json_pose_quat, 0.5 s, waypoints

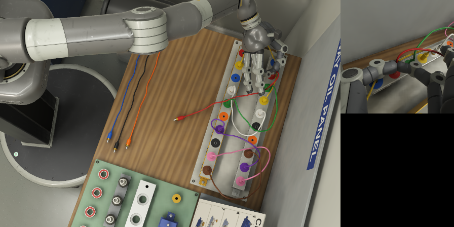R 837 118 71, 55 -63 -55, -68 -72 13, 0, tips 0 -11 158, 30 94 177, 0 7 161, -30 95 177. Base. Camera 543 -364 1408, -2 23 -97, 99 10 0
{"arm": {"position": [0.837, 0.118, 0.071], "rotation": [0.230, 0.829, -0.297, 0.414], "gripper": 0.000, "thumb": [0.000, -0.011, 0.158], "index": [0.030, 0.094, 0.177], "middle": [0.000, 0.007, 0.161], "ring": [-0.030, 0.095, 0.177]}, "base": [0.000, 0.000, 0.000]}

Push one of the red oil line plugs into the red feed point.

{"arm": {"position": [0.835, 0.118, 0.053], "rotation": [0.231, 0.830, -0.296, 0.412], "gripper": 0.001, "thumb": [0.000, -0.002, 0.153], "middle": [0.000, -0.009, 0.151], "ring": [-0.030, 0.094, 0.176]}}
